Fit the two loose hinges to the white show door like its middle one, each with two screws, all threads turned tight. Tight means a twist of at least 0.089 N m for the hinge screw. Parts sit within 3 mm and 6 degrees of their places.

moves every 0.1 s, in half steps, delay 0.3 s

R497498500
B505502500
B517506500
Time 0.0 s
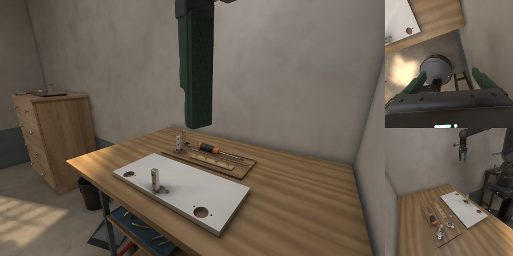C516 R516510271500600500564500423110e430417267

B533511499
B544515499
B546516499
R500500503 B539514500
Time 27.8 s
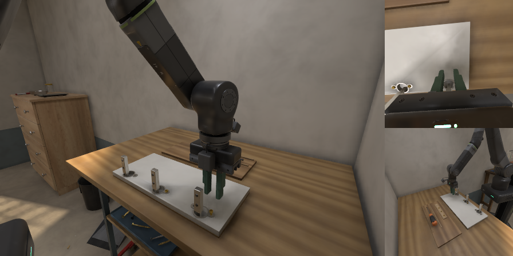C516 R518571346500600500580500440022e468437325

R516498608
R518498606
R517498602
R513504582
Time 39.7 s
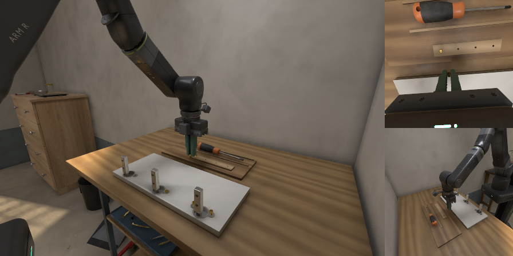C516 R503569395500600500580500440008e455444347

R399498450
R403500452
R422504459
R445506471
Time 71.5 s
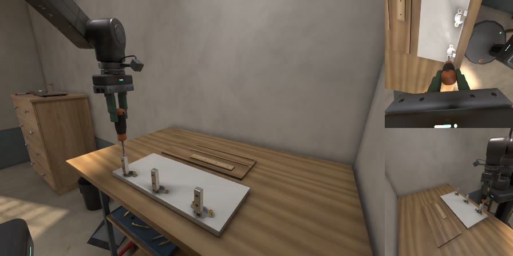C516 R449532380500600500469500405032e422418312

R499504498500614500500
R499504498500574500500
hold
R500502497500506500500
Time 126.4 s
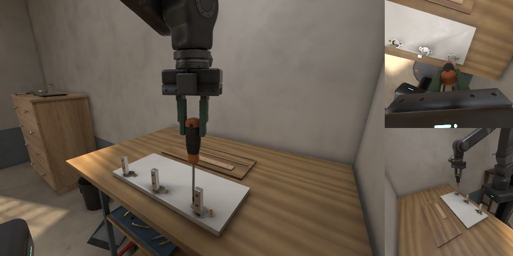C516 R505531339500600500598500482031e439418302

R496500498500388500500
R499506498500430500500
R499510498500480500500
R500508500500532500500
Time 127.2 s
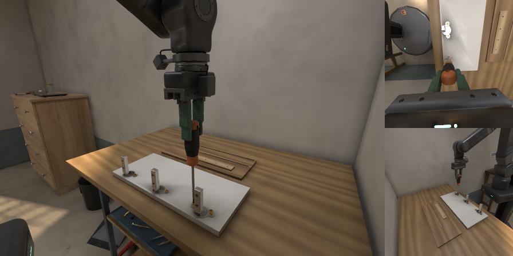C516 R504532339500600500556500583031e440418303

R500502497501622502500
R500502497500622500500
R500502500500622500500
R500502500500622500500
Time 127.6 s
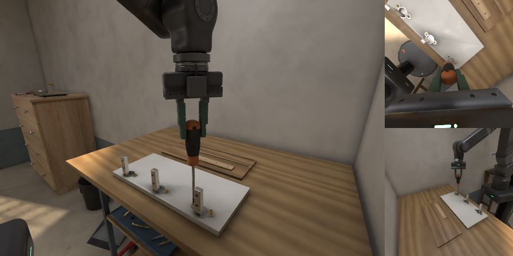C516 R505532339500600500599500512031e440418303

R499502498500622500500
R500502497501622502500
R500502497501622502500
R499502498500622500500
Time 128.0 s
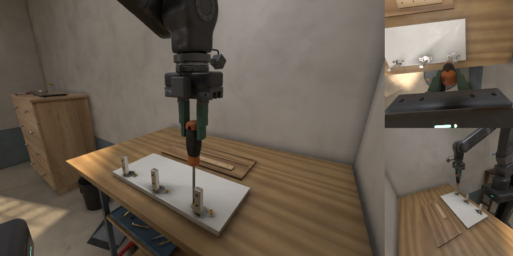C516 R505532339500600500572500430031e440418303

R497502500500622500500
R499502498500622500500
R499502498500624500500
R499502498500624500500
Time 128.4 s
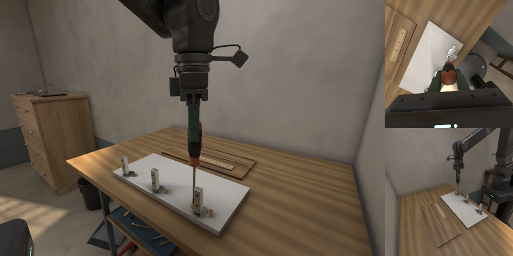C516 R505532339500600500490500400031e440418303

R496502498500622500500
R496502498500622500500
R497502500500622500500
R497502500500622500500
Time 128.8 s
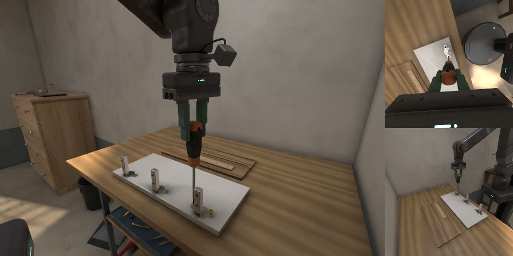C516 R505532338500600500416500446031e440418303

R497502500500614500500
R499502498500572500500
R499502498500528500500
hold
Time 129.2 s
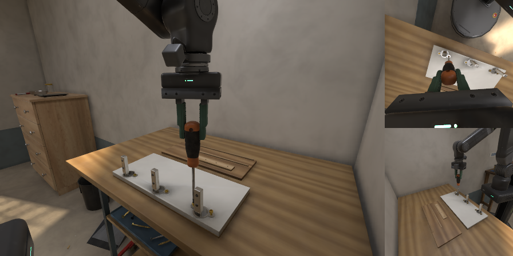C516 R505532338500600500402500521031e440418302

hold
R500496500
R499490498500494500500
R499490498500464500500
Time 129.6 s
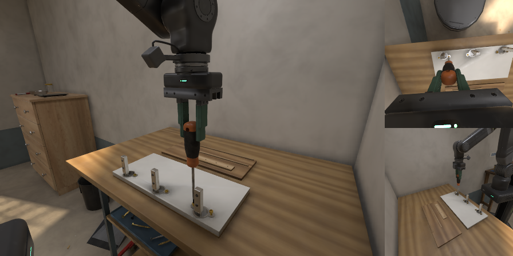C516 R504532338500600500420500560031e440418302

R499494498500430500500
R500498500500402500500
R500498500500388500500
R502498499500382500500
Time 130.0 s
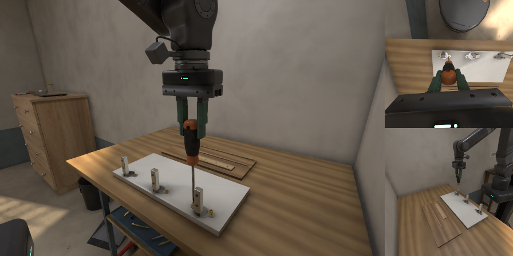C516 R504531338500600500410500545031e439418302

R502498499500380500500
R500500500500380500500
R498500501500380500500
R498498501500380500500
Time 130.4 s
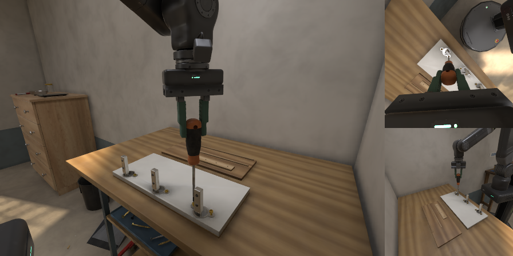C516 R505531338500600500403500474031e439418302

R500498500500380500500
R499498498500380500500
R499498498500380500500
R498498501500378500500
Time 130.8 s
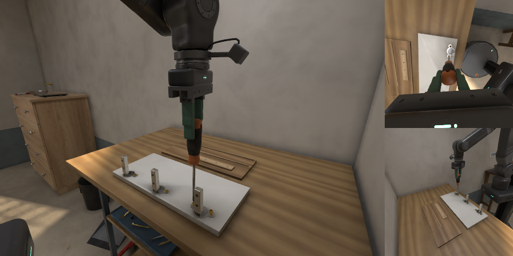C516 R505531339500600500470500405031e440418302

R498500501500378500500
R497500500500380500500
R497498500500380500500
R497498500500380500500
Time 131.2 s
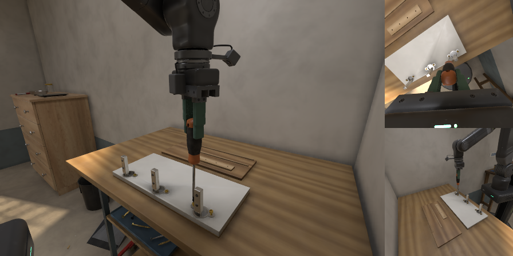C516 R505531339500600500547500412031e440418302

R497498500502380499500
R499498498502380499500
R497498497500380500500
R497500497499380498500
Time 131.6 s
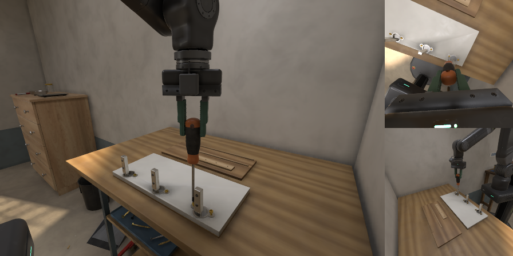C516 R505531339499600500598500482031e440418302

R497500500500388500500
R497504500500430500500
R499510498500480500500
R499510498500532500500
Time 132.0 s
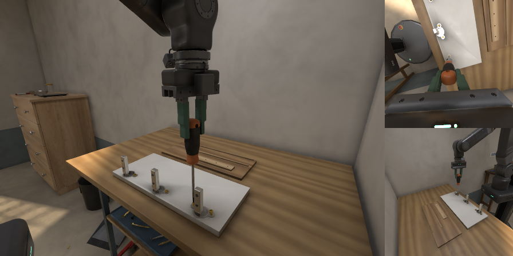C516 R504531339500600500568500573031e439418302

R499504498500572500500
R500502500500600500500
R500502500500616500500
R500502500500622500500
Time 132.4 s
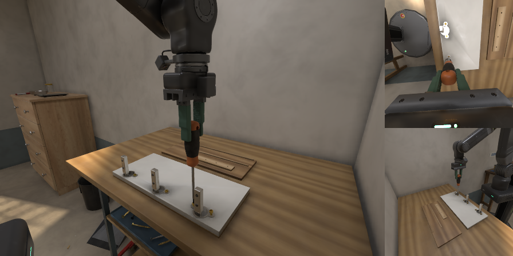C516 R504532339500600500566500575031e440418303

R502502499501622502500
R502502499501622502500
R499502498500622500500
R499502498500622500500
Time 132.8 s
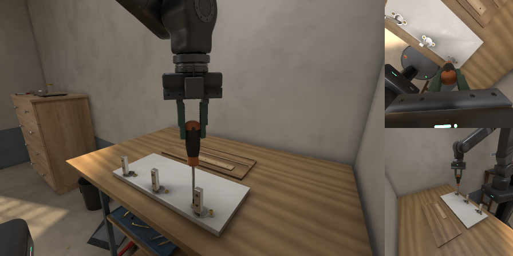C516 R505532339501600500600499500031e440418303

R500502497500622500500
R500502497501622502500
R499502498500622500500
R499502498500622500500
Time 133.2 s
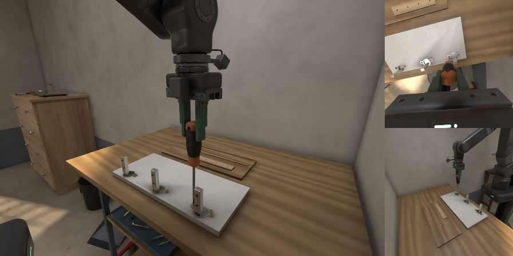C516 R505532339501600500571500430031e440418303

R499502498500622500500
R499502498501622502500
R499502498500622500500
R499502498500624500500
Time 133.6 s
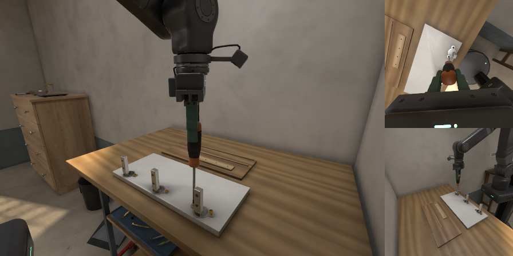C516 R505532339500600500479500402031e440418303

R496502498500624500500
R496502498500622500500
R497502500500622500500
R497502500500622500500
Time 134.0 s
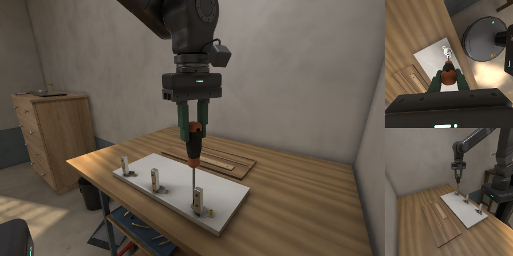C516 R505532338500600500410500456031e440418303

R497502500500614500500
R499502498500572500500
R499502498500528500500
hold
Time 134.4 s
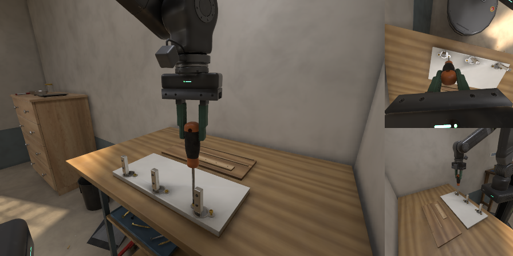C516 R505533338500600500409500542031e440418303

hold
R499496498
R499490498500494500500
R500490500500464500500
R500494500500430500500
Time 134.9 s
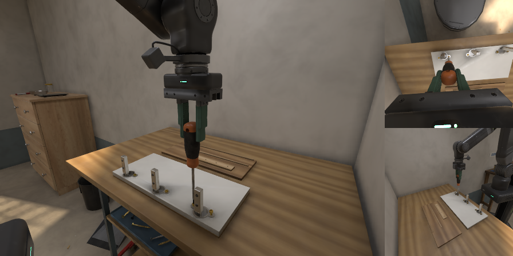C516 R504533338500600500421500561031e440418303

R500498500500402500500
R500498497500388500500
R500498497500382500500
R500498500500380500500
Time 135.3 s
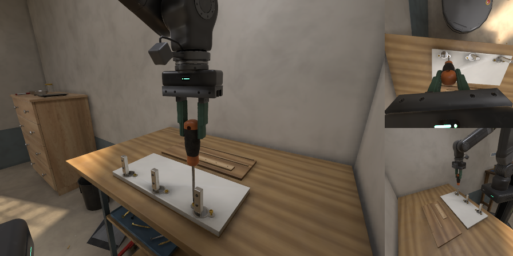C516 R505531338500600500407500537031e439418302

R500498500500380500500
R500500500500380500500
R500500500500380500500
R498498501500380500500
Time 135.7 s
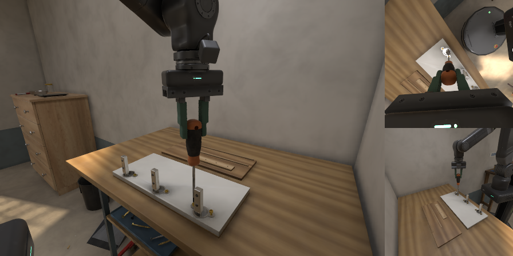C516 R505531338500600500407500464031e439418302

R498498501500380500500
R498498501500380500500
R497498500500380500500
R497498500500380500500
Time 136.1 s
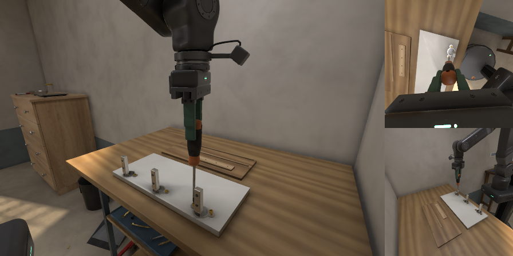C516 R505531339500600500481500402031e440418302

R497500500500380500500
R499500498500380500500
R499498498500378500500
R497498500500378500500
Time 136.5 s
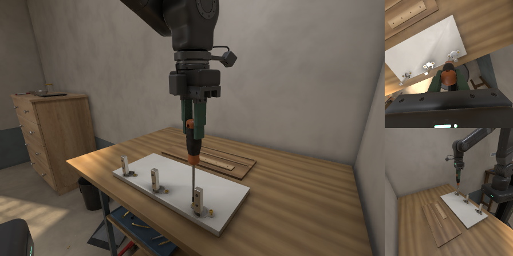C516 R505531339500600500565500424031e440418302

R497498500502380499500
R497498500502380499500
R497498497500380500500
R497500497500388500500
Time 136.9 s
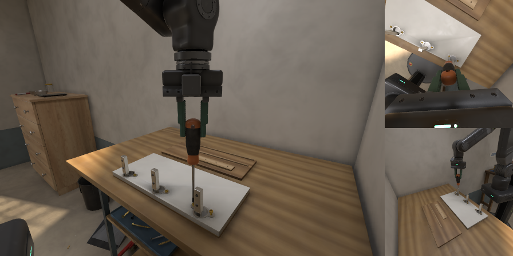C516 R505531339499600500600501504031e440418303

R499506498500430500500
R499512498500480500500
R500508500500532500500
R499504498500572500500
